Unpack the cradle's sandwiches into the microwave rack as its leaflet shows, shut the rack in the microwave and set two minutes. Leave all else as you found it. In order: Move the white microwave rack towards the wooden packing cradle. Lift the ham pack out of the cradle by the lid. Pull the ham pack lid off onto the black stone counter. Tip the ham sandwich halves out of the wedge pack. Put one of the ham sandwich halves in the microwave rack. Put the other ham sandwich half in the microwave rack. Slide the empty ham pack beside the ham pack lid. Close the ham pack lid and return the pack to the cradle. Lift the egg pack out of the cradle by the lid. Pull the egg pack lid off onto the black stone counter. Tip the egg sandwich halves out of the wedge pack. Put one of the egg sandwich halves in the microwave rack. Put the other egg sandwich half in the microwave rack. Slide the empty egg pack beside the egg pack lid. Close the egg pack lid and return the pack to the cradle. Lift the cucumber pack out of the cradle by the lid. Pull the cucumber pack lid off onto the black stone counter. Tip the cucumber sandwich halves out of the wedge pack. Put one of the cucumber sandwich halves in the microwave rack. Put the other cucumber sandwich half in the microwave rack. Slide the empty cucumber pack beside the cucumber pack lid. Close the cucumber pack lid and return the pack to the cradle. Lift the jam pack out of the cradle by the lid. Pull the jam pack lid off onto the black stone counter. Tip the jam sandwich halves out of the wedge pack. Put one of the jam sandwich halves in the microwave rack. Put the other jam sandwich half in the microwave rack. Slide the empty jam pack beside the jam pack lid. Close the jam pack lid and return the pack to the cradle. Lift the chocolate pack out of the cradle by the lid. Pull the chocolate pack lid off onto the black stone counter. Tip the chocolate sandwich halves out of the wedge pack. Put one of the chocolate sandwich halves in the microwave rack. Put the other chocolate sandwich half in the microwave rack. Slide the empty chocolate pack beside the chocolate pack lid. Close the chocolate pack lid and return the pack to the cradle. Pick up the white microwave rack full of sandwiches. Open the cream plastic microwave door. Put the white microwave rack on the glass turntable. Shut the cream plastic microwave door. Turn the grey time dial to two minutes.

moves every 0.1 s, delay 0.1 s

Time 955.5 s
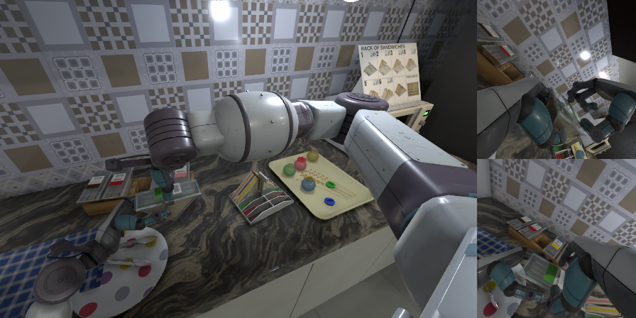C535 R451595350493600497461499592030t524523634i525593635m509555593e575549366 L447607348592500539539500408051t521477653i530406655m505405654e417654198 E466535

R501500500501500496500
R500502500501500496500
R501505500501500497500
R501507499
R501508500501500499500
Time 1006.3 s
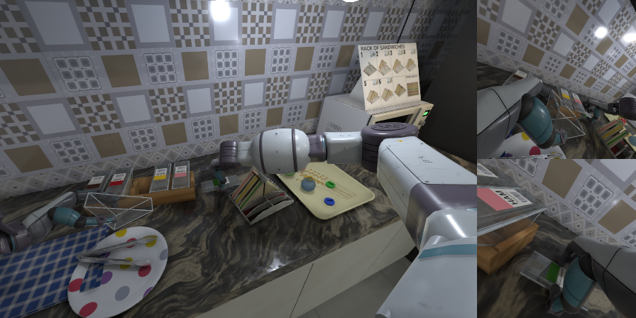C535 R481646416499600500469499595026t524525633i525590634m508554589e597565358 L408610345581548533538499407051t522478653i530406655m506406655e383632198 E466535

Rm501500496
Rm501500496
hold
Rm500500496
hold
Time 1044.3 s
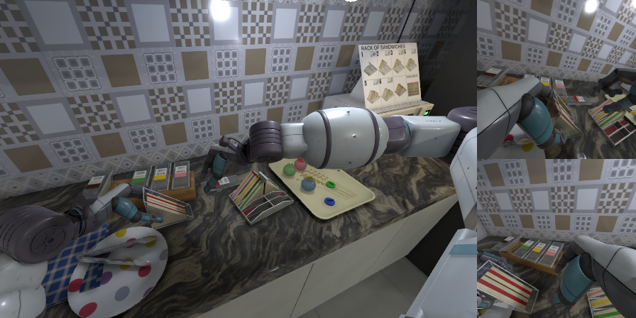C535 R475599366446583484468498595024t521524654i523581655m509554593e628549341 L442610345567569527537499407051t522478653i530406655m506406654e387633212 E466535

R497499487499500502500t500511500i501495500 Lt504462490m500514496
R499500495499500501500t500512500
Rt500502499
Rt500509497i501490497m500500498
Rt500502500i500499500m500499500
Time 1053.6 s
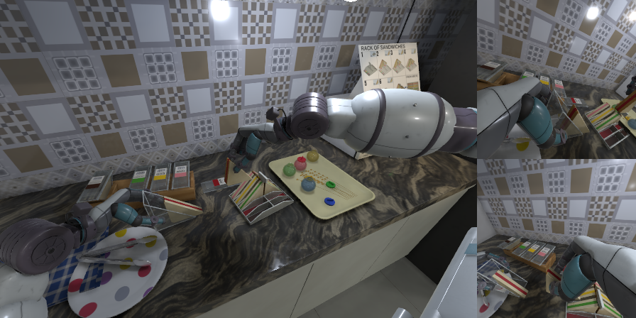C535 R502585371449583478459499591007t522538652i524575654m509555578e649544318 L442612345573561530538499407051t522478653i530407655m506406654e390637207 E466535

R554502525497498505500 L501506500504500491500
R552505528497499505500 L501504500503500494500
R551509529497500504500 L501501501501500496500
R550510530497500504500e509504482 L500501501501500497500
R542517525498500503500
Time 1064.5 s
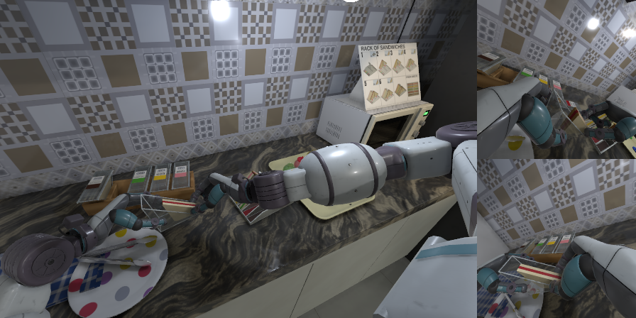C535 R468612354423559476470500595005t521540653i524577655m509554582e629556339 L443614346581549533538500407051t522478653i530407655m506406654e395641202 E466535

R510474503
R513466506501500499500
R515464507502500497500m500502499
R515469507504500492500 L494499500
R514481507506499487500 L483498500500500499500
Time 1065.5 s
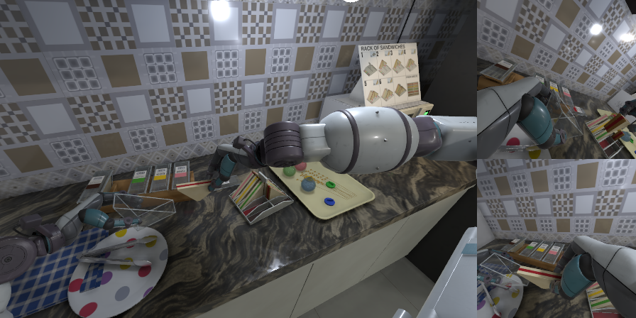C535 R482594359446583485468496594006t521541653i524577655m509556579e636546334 L423612345583545532536499407051t522478653i530407655m506406654e388636199 E466535

R513494507509498482500 L464497499
R513496507508499482500 L477499500500500499500
R513497507508499482500 L487499500500500499500
R513499507509499482500 L494499500
R513501507509498482500
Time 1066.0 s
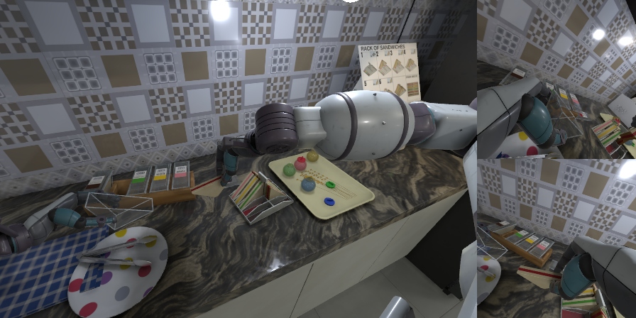C535 R490592363474597497463493593006t521541653i524577655m509556579e631543338 L409611345584543532535499406051t522478653i530407655m506406654e383632198 E466535

R513502507509498482500
R513504508509499482500e484492513
R513506507509499482500t502507498
R514508507509499482500
R514509507509499482500
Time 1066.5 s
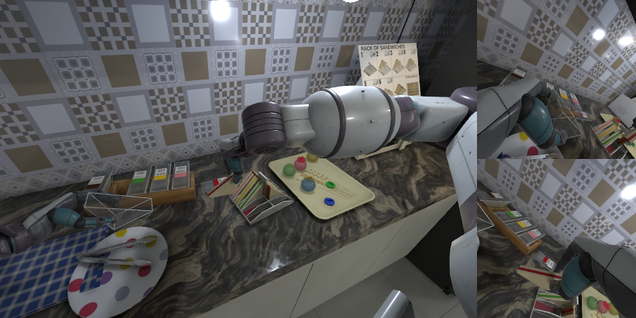C535 R499594367505599512458491590005t522541653i524577655m509556579e624540344 L409611345584543532536499407051t522478653i530407655m506406654e383632198 E466535

R514510508509499482500
R514511508509499482500
R515512507509499482500
R515512507509498482500
R515512507509498482500e483499510
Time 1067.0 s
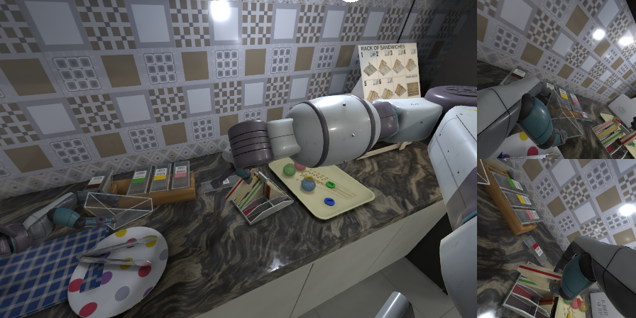C535 R508599371534590527453492588005t522541653i524577655m509556579e617541349 L409611345584544532536499407051t522478653i530407655m506406654e383632198 E466535

R513510507508499484500
R510507505506500488500
R506505503504500492500
R503503502503500495500
R502502501
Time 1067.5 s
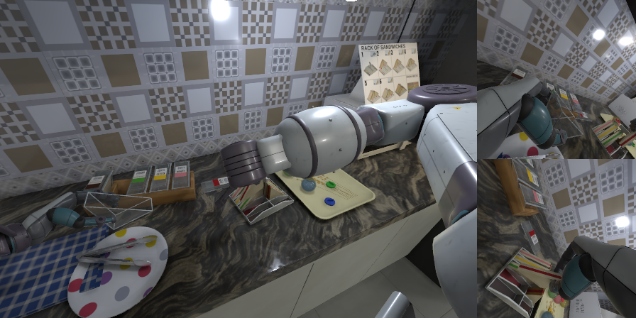C535 R514602374552577536450493586005t522541653i524577655m509556579e611541352 L409610345584543532536499407051t522478653i530407655m506406654e383632198 E466535

hold
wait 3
Rt500506499
hold
hold
R503509502501501499500
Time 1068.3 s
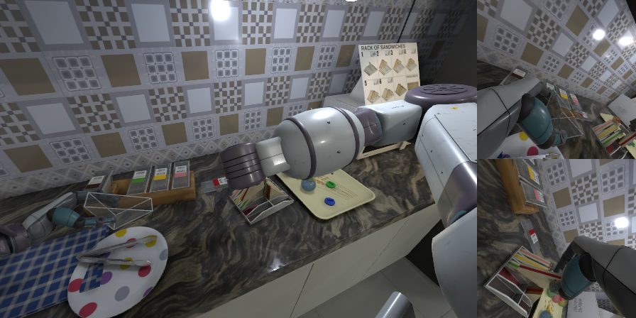C535 R515602374553576537450493586005t522541653i524577655m509556579e610541353 L409610345584543532536499407051t522478653i530407655m506406654e383632198 E466535

R506520504502501498500
R507530504503502496500
R504534502504501495500e487512507
R501531501503501495500e484510508
R500524500502500497500e487509505
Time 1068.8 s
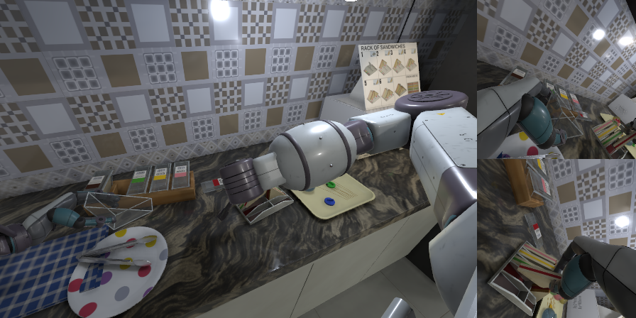C535 R517613376557572538452492587005t522541653i524577655m509556579e607545354 L409610345584544532536499407051t522478653i530407655m506406654e383632198 E466535

R500517499e493506503
R501513499500500501500
R502507501499500503500
R503505502497500505500
R503503502497500506500
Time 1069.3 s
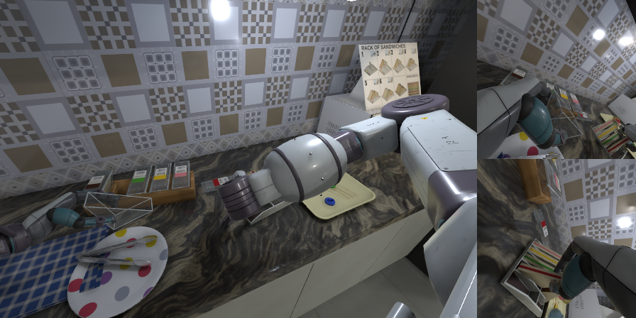C535 R517621376558571539452492587005t522541653i524577655m509556579e605548356 L409610345584543532536499407051t522478653i530407655m506406654e383632198 E466535

R503503501497500506500
R503502501497500506500
R503502502497500505500
R503502502497500504500
R502502501498500504500
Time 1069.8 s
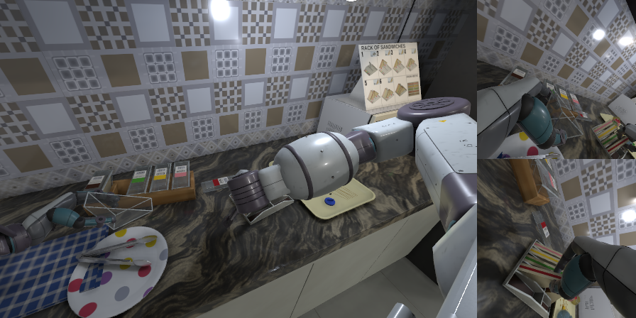C535 R519623377551578535453492588005t522541653i524577655m509556579e612548352 L409610345584543532536499407051t522478653i530407655m506406654e383632198 E466535

R502501501498500503500
hold
R500500500499500501500
hold
R500500500
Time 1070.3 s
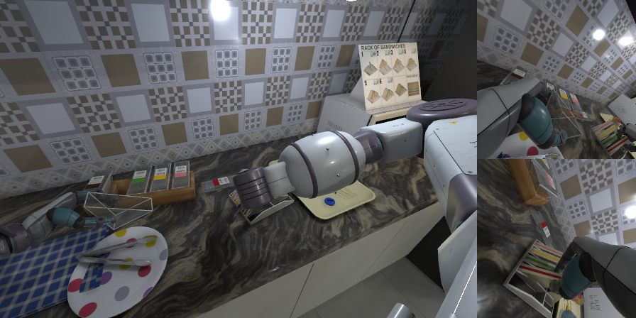C535 R519624377548582533453492588005t522541653i524577655m509556579e616548350 L409610345584543532536499407051t522478653i530407655m506406654e383632198 E466535

hold
Rt500505499i501495499
Rt500502500i500498500
Rt500499500i500501500
Lt505462490m500513497
Rt500499500
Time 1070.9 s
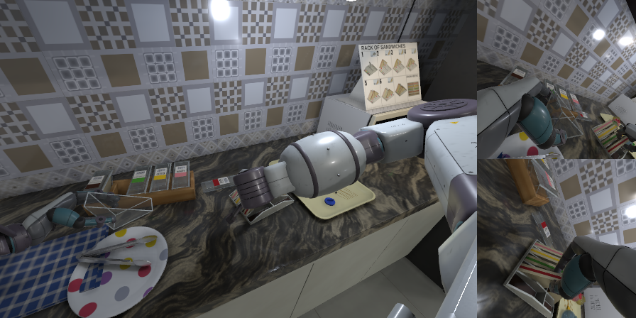C535 R519624377548582532453493588007t522540653i523579655m509556579e616548350 L409610345584543532536499407051t522478653i530407655m506406654e383632198 E466535

Rt500499500i500501500
Rt500497500i499503500
Rt500492499i499507499m500499504
Rt500492500i499507500m500498508
Ri500504500m500498509
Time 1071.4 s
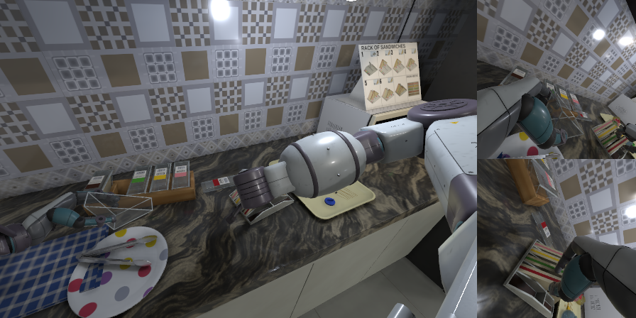C535 R519624377548582532453493588015t522534653i523584654m509555581e616548350 L409610345584543532536499407051t523478653i530407655m506406654e383632198 E466535

R499499499t500498500i500500501m500499509
R495492497i500499500m500500503
R490482494500500501500m499500503
R487472492497500505500m499501503e499490500
R486468491494501509500e507487496
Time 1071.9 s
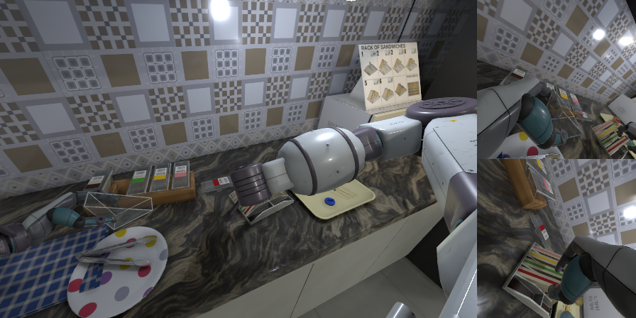C535 R516619375547582532453492588018t522531653i523585655m509554590e615547350 L409610345584543532536499407051t523478653i530407655m506406654e383632198 E466535

R489471494493502510500e511489494
R493480496494502508500e509493495
R497489499497501505500e508497496 Lt502462490
R498494500498500503500e505497497
hold
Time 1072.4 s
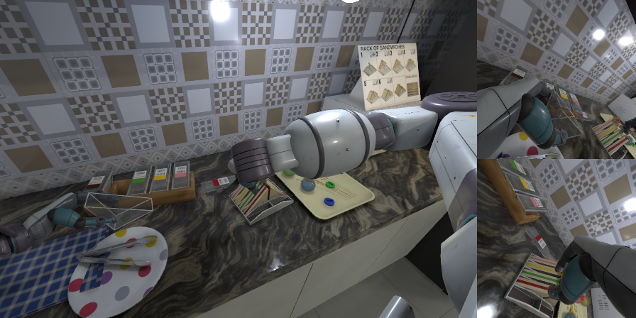C535 R512609373535590524456494589019t522531653i523586655m508555593e618544349 L409611345584543532536499407051t523478653i530407655m506406654e383632198 E466535

hold
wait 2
Rt500498501i500502501
Rt500489502i499513502
Rt499474502i498527501
Rt500463500i499533499
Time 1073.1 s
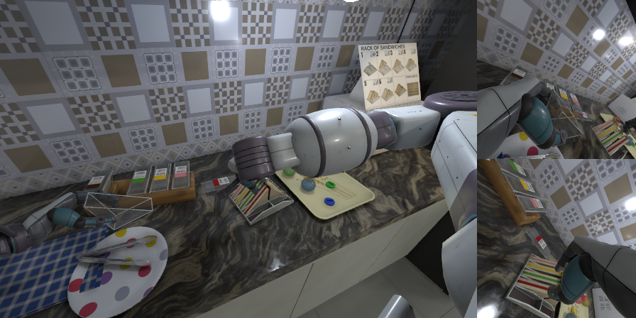C535 R511609373535591523455494589024t521528654i522590656m508555593e618543348 L409611345584543532536499407051t522478653i530407655m506406654e383632198 E466535

Rt501469498i500530496
Rt501479496i501518496
hold
hold
hold
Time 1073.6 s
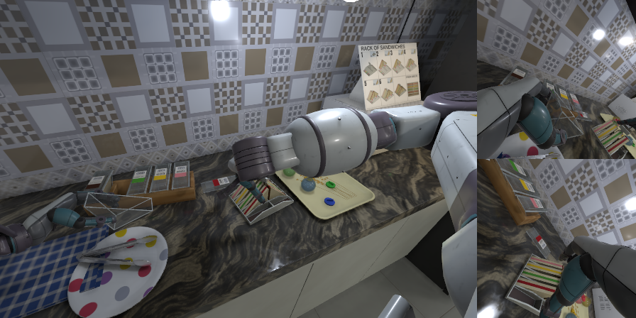C535 R511609373535591523455494589082t522488652i522626654m508555593e618543348 L409611345584543532536499407051t522478653i530407655m506406654e383632198 E466535

hold
hold
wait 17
R496500511499501502500t500508502i500497501
R490501524498502505500t500511502i500493501
R484502539496502507500t500513501i500491500
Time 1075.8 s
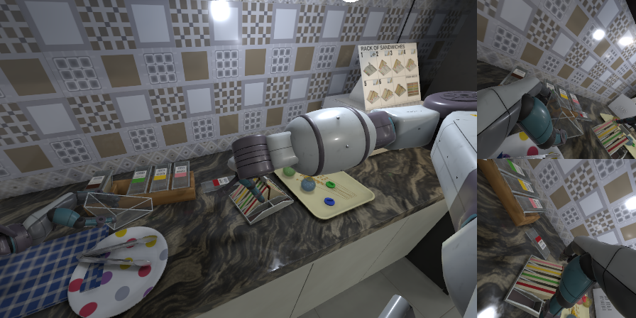C535 R510609375533592522456494590080t522489653i522624655m508555593e618543348 L409611345584543532536499407051t522478653i530407655m506406654e383632198 E466535

R481502547495503508500t499512500i499490500e493498505
R479502552495503510500t499510499i499491499e490497506
R478502553495503511500t500510500i500490500e490499506
R478504553495503511500t500509499i500489496e486501508 L500499500
R479507551495503510500t501509495i501489491e484503509
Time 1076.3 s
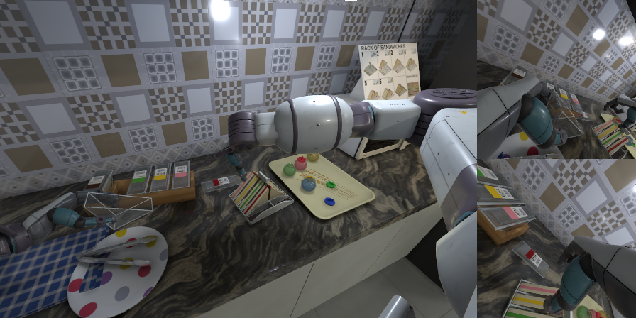C535 R500610399520597512462497592053t521507653i521607655m508555593e614543351 L409611345584543532536499407051t522478653i530407655m506406654e383632198 E466535

R478520545495503510500t502511487i502490486e482508510
R478529538495503511500t502511483i501496491e482511509
R480542524496503510500t501506488i501497492e484515508
R484548511497503508500t501504492i501499498e487518506
R489542502499502506500t500501497i501497495
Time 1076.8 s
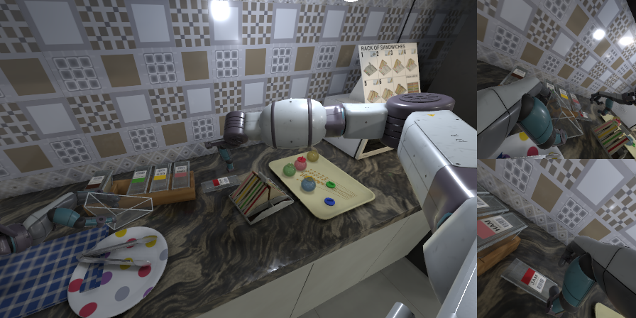C535 R488624417505600502467500594032t524523637i523595640m508555593e604546356 L409611345584544532536499407051t522478653i530407655m506406654e383632198 E466535

R493529499499501504500
R497518497t501500499
R499510498i500500499
R499504499501500501500t500500499
hold
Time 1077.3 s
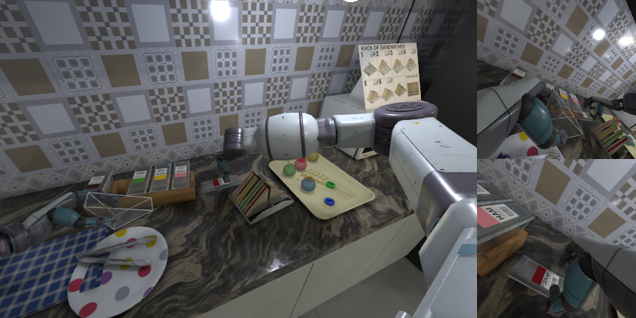C535 R485635417501600500469500595029t525524634i524592636m508555593e601552358 L409610345584543532536499407051t522478653i530407655m506406654e383632198 E466535

hold
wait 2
R495507499
R491514497499499500500
R489519496
R490518497e489505504
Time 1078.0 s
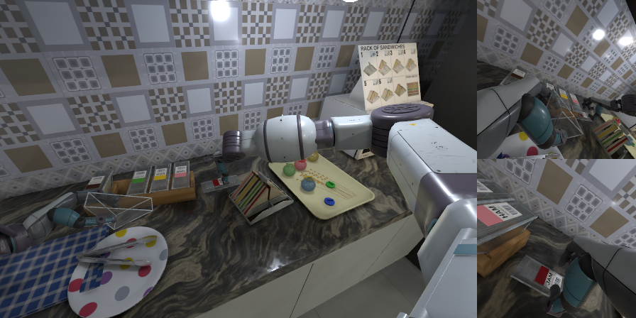C535 R483638417500600500468500595029t524524633i524593636m508555593e599554358 L409611345584543532536499407051t522478653i530407655m506406654e383632198 E466535

R494516498
R498512500
R500510500
R500509500
hold
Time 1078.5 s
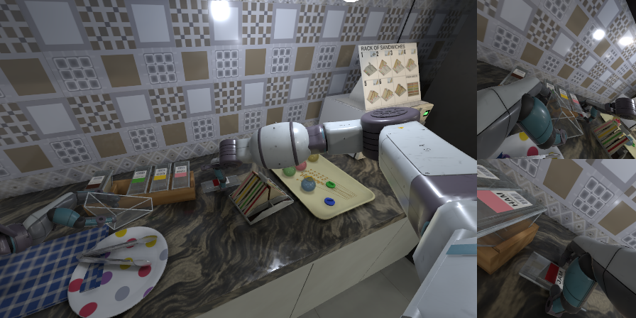C535 R481646416500600500468500595029t524524633i524592635m508555593e596556359 L409611345584543532536499407051t522478653i530407655m506406654e383632198 E466535

hold
Rt500499501
Ri500501501
Ri500499501
Ri500496501
hold
Ri500495501
Rt500501500
Rt500505499i500497499
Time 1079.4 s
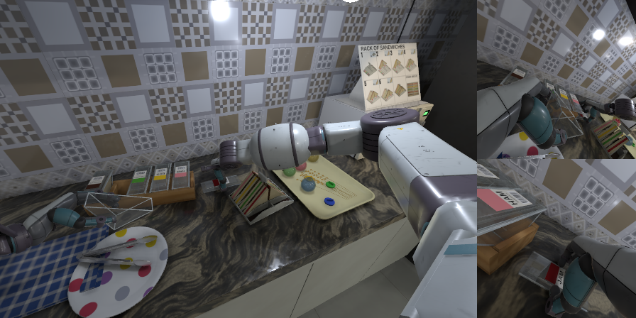C535 R481646416499600500468499595029t524523634i525590635m508555593e596557359 L409611345584543532536499407051t522478653i530407655m506406654e383632198 E466535

Rt501513497i502490496m501499497
Rt502520495i503483494m501499496
R500504499t502521494i503481493
Rt502521494i503480493m500500496
Rt502521493m500500496 Lt502462490
Rm500500496
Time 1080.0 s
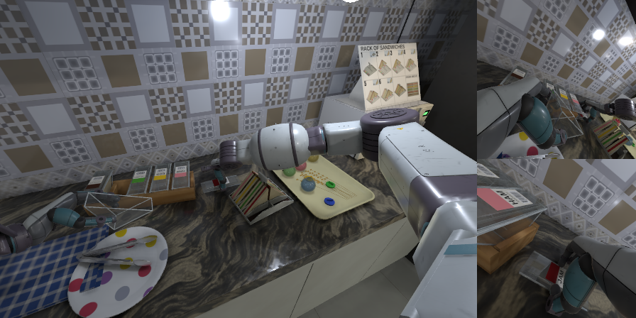C535 R481646416500600500468500595026t524525634i525589634m509554589e596557360 L409610345584543532536499407051t522478653i530407655m506406654e383632198 E466535

Rm500500496
hold
Rm500500496
R500503500
R500496500499499501500m500501497
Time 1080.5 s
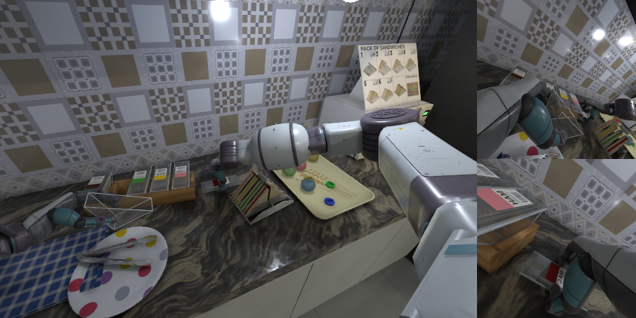C535 R481646416500600500468500595026t524525634i525589634m509554583e596557360 L409611345584543532536499407051t522478653i530407655m506406654e383632198 E466535

R501487500498499503500 L501501501
R503473499498499506500 L511503502
R506463497498499507500i504479492m500501499e521486492 L523507502
R507458492497499509500e525484490 L536511503
R505459486496499510500e527486488 L542513505
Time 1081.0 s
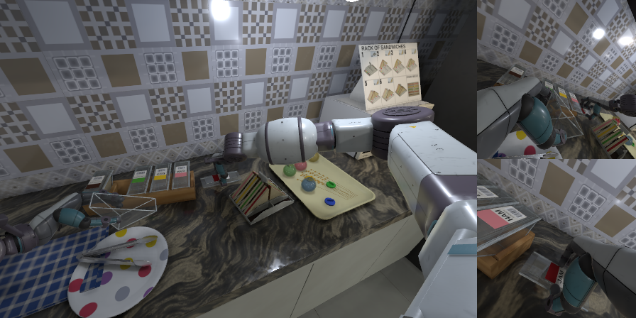C535 R482637415493600498466500594026t524525634i525589635m509555580e602554357 L413612346584543532536499407051t522478653i530407655m506406654e385633198 E466535

R500469473495499511500 L545515506
R495480461495499511500 L544514506
R491493451495498511500 L545515506
R489498449495498512500 L544515506
R489501448495498512500 L544514506
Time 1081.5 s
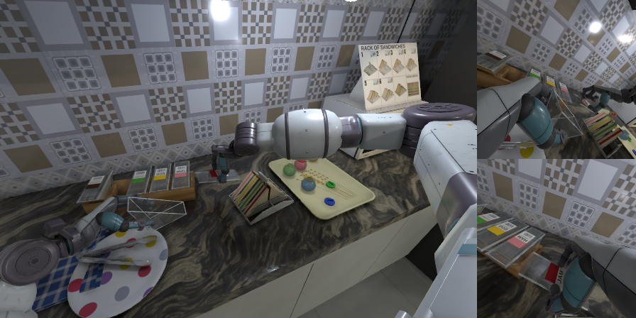C535 R480623400475596491464500593027t524525634i526589635m509556579e614551351 L435619348584543532536499407051t522478653i530407655m506406654e394641201 E466535

R489501448495498511500e512503492 L543515505501500499500
R489502447495498511500 L536519505
R489502449495498511500 L527523504
R491502460495499509500 L516522503
R493501473497499506500 L508520502
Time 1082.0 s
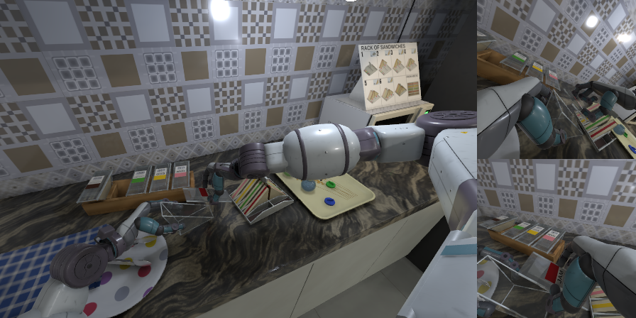C535 R473623372457588483462499592027t524525634i526589635m509556579e620554346 L454627351585542532535500407051t522478653i530407655m506406654e405648203 E466535

R496501484498499503500 L502513502
R498501491499499502500 L501508501
R500501497499500501500
hold
R500500500
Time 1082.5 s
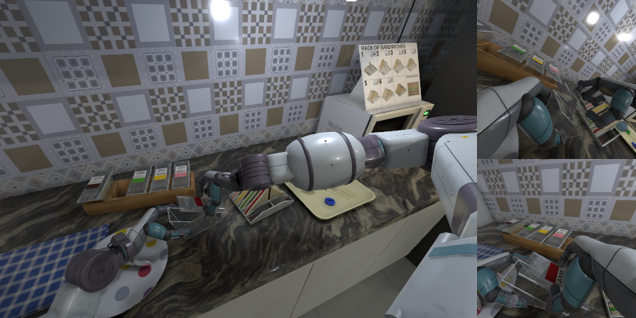C535 R471623364451585480461500592027t524525634i526589635m509556579e622555345 L457634352585542532535500407051t522478653i530407655m506406654e408649202 E466535

hold
hold
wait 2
R495500493
R489501486501501500500
R485503481
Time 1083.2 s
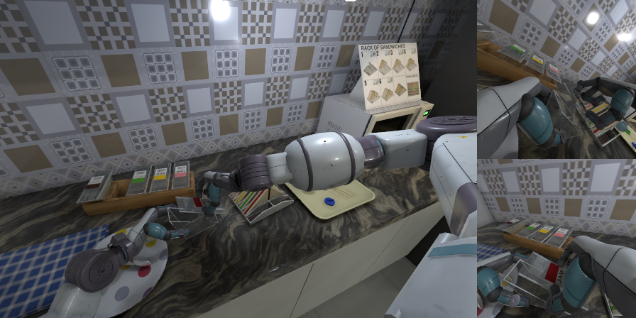C535 R470623362451585480461500592027t524525634i526589635m509556579e621556346 L457634352585542532536500407051t522478653i530407655m506406654e408649202 E466535

R486504482501501499500e483504510
R490506488e487503508
R493506494
R496509498
R497507499
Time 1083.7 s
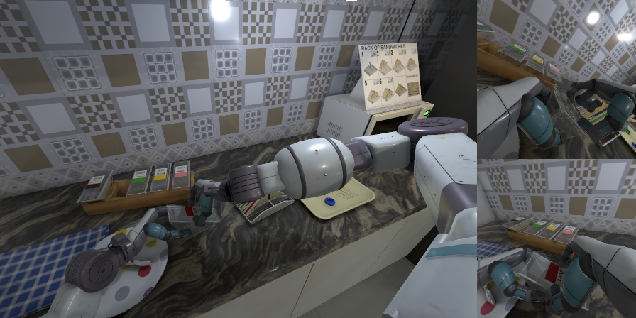C535 R465626356452586481462499593027t524525634i526589635m509556579e615558350 L457634352585542532536500407051t522478653i530407655m506406654e408649202 E466535

R496508498
R495510497 L501499500500500500500
R494511497 Lt505462490
R494511497
R495510497
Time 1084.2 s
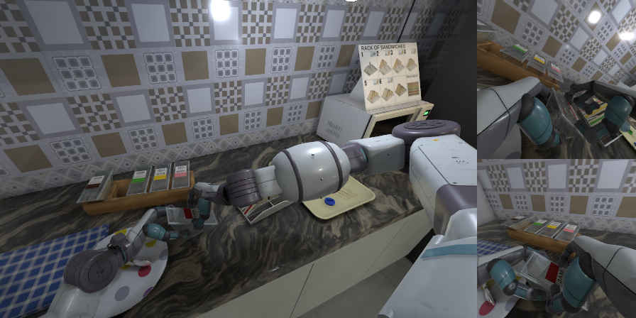C535 R463628356452586482462498593027t524525634i526589635m509556579e613560350 L456635352584543532536499407051t519478653i529406655m505406654e408649201 E466535

hold
R497506498
R499503498
R500500499 Lt507462490i500527493
R501498499
R501498500
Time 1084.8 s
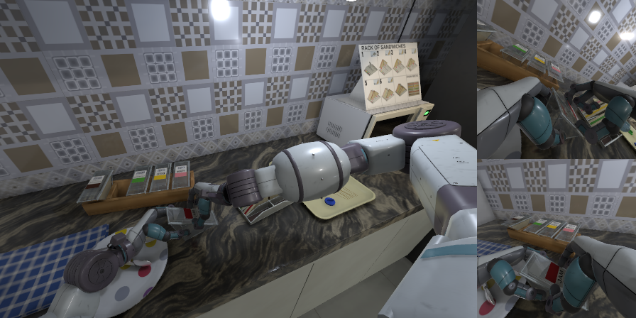C535 R464628356452586482462499593027t524525634i526589634m509556579e613560350 L456634351584543532536499407051t520478653i529407655m505406654e408649201 E466535

hold
hold
R499501499
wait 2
R501498500
R502496500
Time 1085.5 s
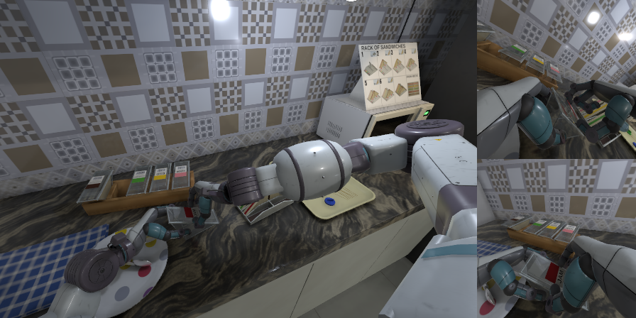C535 R464627356452586481462499593027t524525634i526589635m509556579e614560350 L457634352584543532536500407051t521478653i529407655m505406654e408649201 E466535

R501496500
hold
hold
hold
L500501500t502480497i500514498m500507499
Lt499500500i500501500m500501500
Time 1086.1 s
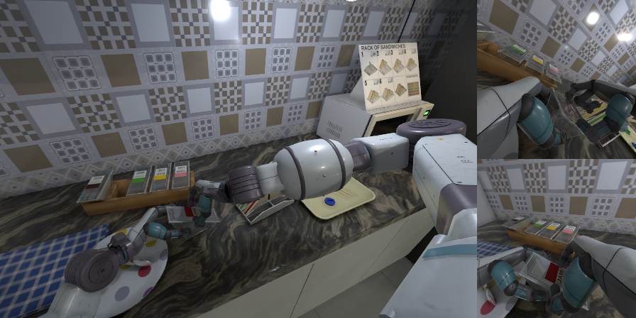C535 R464626356452586481462499593027t524526634i526589635m509556579e614559350 L457633352585542532536500407051t523479653i530407655m505406654e408649202 E466535

Lt500501500i500499500m500499500
hold
Lt500499500i500499500m500499500
Lt500500499i500499500m500499500
Lt500504500i500495500m500495500
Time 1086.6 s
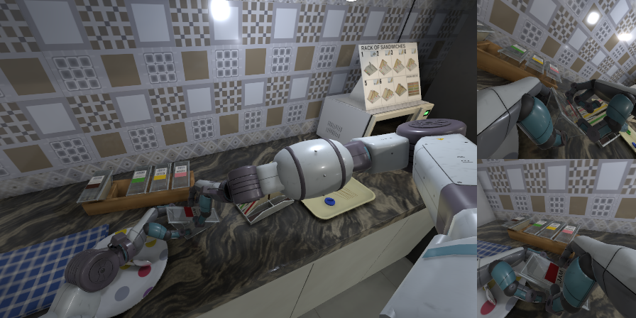C535 R464626356452586481462499593027t524526634i526589635m509556579e614559350 L457634352585543532536500407056t523481653i530404655m505405655e408649202 E466535

Lt499508500i500491500m500490500
Lt499510500i500489500m500489500
Lt499509500i500490500m500489500
Lm500494500
Li500498500m500498500
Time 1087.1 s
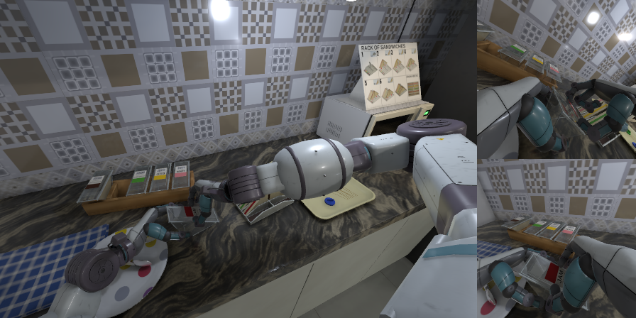C535 R464626356452586481462499593027t524526634i526589635m509556579e614559350 L457634352585543532536500407080t522492653i530392655m505391655e408649202 E466535

hold
hold
L494497498
L484492494
L470485488
R500500500 L459479483
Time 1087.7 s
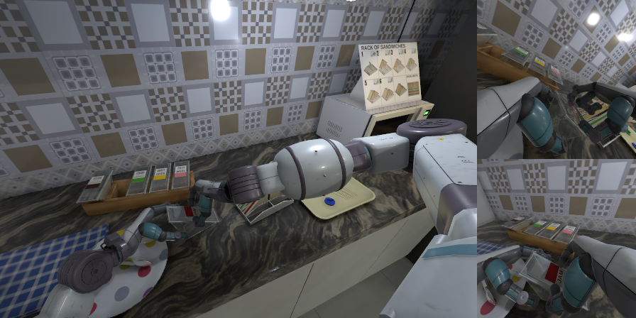C535 R464626356452586481462499593027t524526634i526589635m509556579e614559349 L453631350584543532536500407082t522494653i530391655m505390655e406649201 E466535

L453474481
L453471481500500499500
R502494501 L455468481501500498500
R505483502 L458466481502500496500
R507470504e511485495 L459463482502499495500
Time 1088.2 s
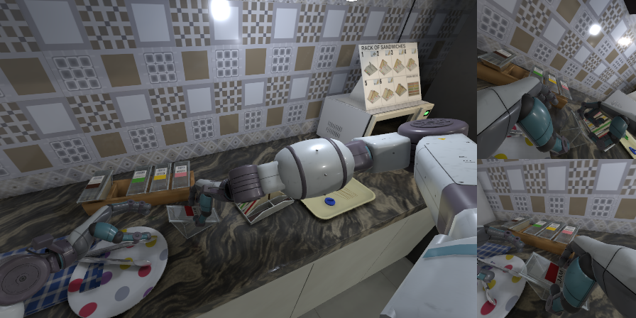C535 R465624356452586481462499593027t524526634i526589635m509556579e615559349 L430617340585541533536500407082t522494653i530391655m505391655e392640192 E466535

R509461506501499500500e512479494 L460463482502499495500
R504456510502496499500 L459462482502500496500
R495458515503491498500 L459464481501500496500
R483462520504487497500 L463466484501500496500
R475473522505483496500 L472477488501500497500
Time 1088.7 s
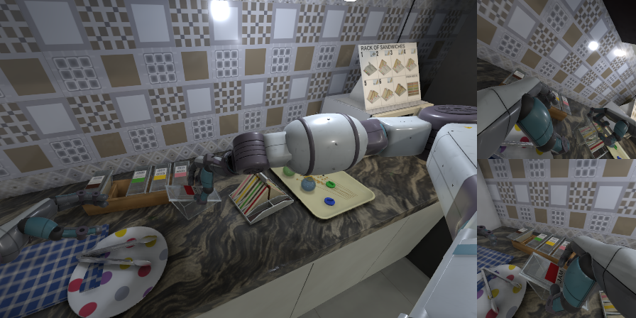C535 R466604361455587480455496589027t524526634i526589635m509556579e619550348 L409597331587534536538500407082t522494653i530391655m505391655e382631185 E466535

R470480523506482496500 L483486493501500498500
R469483523507482497500e470488517 L490491497
R470483522507482497500e469487516 L496496499500500499500
R470484522507482497500e466487516 L499498499
R468487521506482497500
